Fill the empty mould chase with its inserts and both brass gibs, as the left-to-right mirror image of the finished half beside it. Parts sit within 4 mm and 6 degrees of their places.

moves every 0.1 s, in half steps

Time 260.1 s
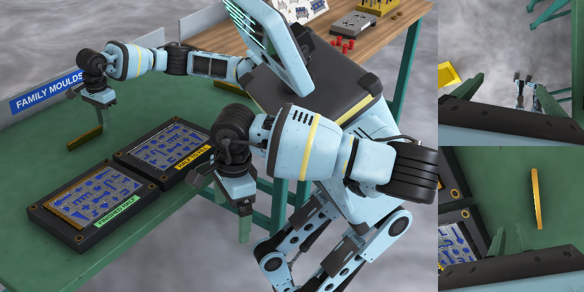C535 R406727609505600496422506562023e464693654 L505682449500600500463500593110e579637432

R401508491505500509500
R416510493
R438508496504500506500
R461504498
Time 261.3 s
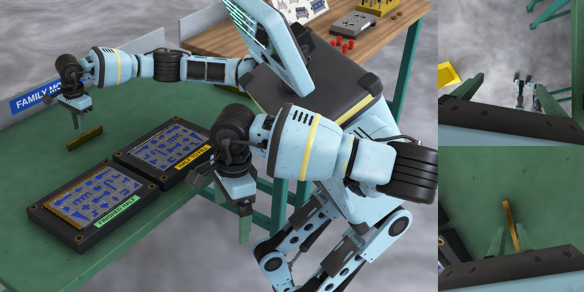C535 R388733612499600499422500563023e459692642 L505682450500600500463500593110e579637432

R513532515
R505532504
R500522500
R500510500500500500476
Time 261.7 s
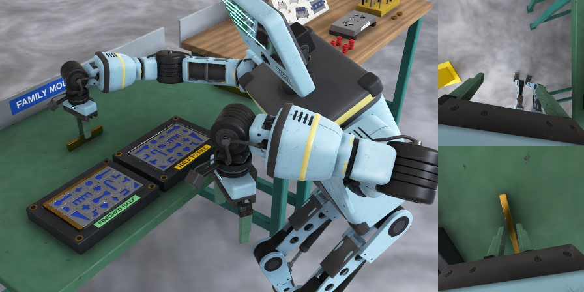C535 R390740614499600499421500562023e460695646 L505682449500600500463500593110e579637432

R500504500
hold
hold
R500498500
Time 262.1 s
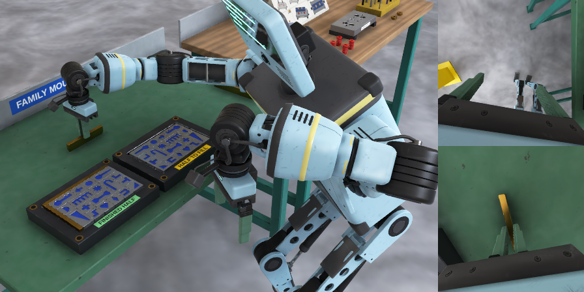C535 R390740614499600499421500562011e461695646 L505682449500600500463500593110e579637432

R500484500
R502466501500502500500
R508442497500512500500
R519426491500524500500
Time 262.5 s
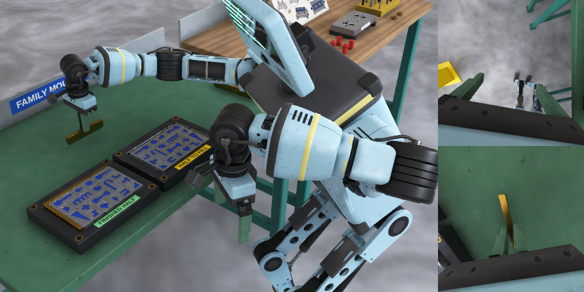C535 R391734614500600499424500565011e460693646 L505682450500600500463500593110e579637432

R551434484500536500500
R583454476500546500500
R600474473498548499500e531498562
R603486470498548499500e533496559
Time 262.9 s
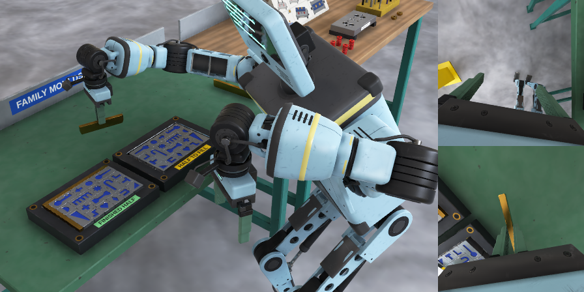C535 R410723608498600500452500588011e465691656 L505682450500600500463500593110e579637432

R606494469498550499500e526498545
R607498467499550497500e522502534
R607498467499550497500e520502529
R606500469499550497500e516500523
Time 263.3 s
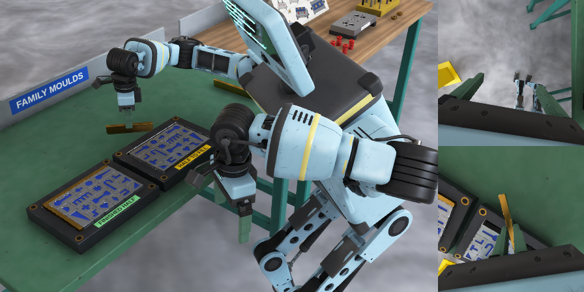C535 R430723602499600500484500599011e471691665 L505682450500600500463500593110e579637432

R606502469501548498500
R604504468501548498500
R594504472498548499500
R581506477498544499500
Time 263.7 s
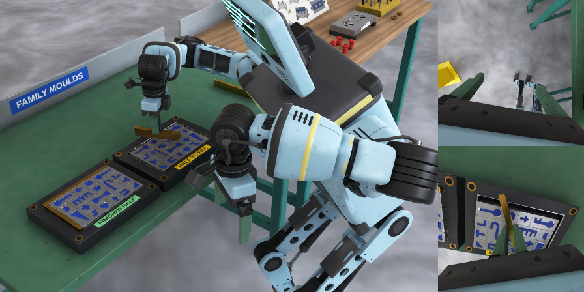C535 R454724595498600500525501597011e473691668 L505682449500600500463500593110e579637432

R558504482499534497500
R536502488499524497500
R519500493501514498500
hold
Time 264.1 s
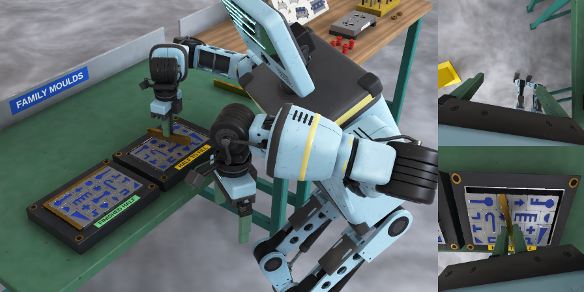C535 R461725593499600500540500592011e472692667 L505682449500600500463500593110e579637432

hold
hold
B499501495
B498504482
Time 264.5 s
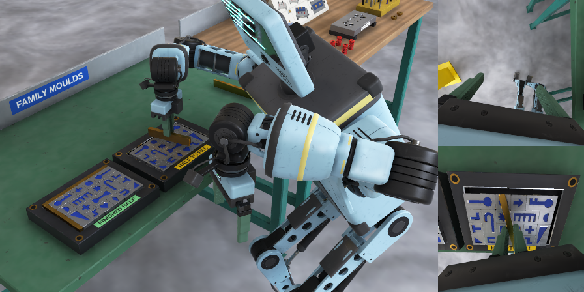C535 R462725595500600500541500591011e473692667 L504682450500600500464500593110e579637432

B496508464
B494511449
B493512441
B493512441
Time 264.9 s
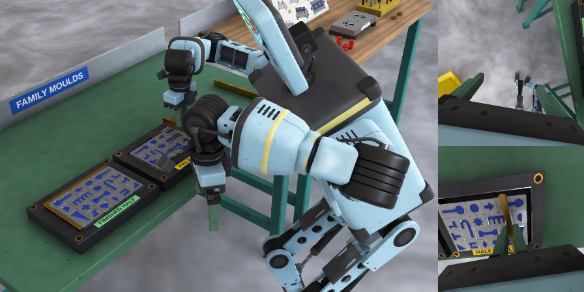C535 R470725607499600500553500585011e492692678 L493682458500600500477500597110e564637430

B493511448
B495508462
B498504480
hold
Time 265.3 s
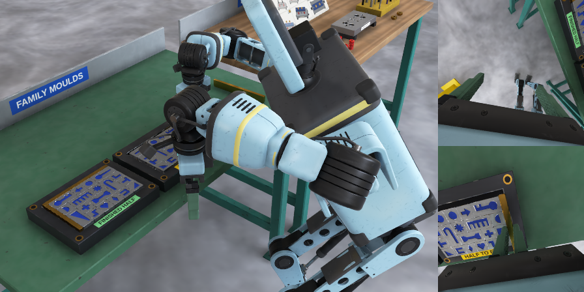C535 R480725617499600501562500578011e510692685 L484682467500600500489500599110e551637430

hold
hold
hold
hold
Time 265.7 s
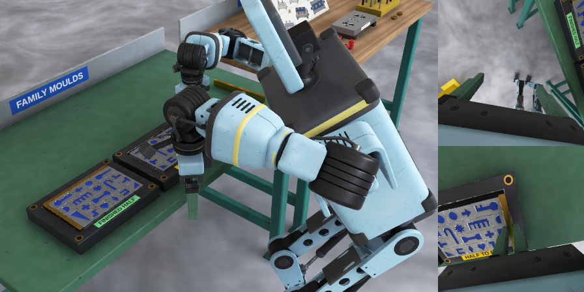C535 R479725617500600501562500578011e509692685 L484682467500600500489500599110e551637430

hold
R500500500
R497512497
R495524496
R497522497
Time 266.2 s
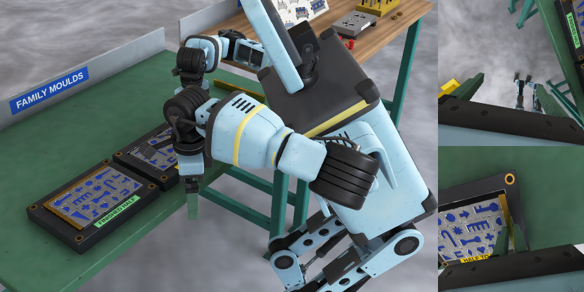C535 R479728616500600501562500578011e509693685 L484682467500600500489500599110e551637430

R498512499
R497504497
R498500495
R497502497
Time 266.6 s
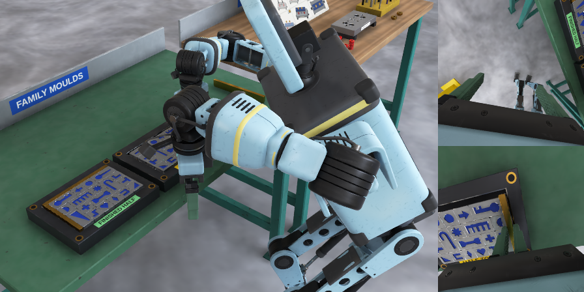C535 R478730616500600501562500578011e509694684 L484682467500600500489500599110e551637430

R498506499
R500510500
R500512500
R500512500
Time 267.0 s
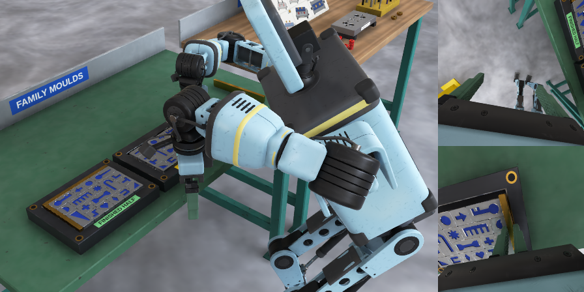C535 R478732616500600501562500578011e509695685 L484682467500600500489500599110e551637430

R501510498
R504508495
R508504493
R505500494
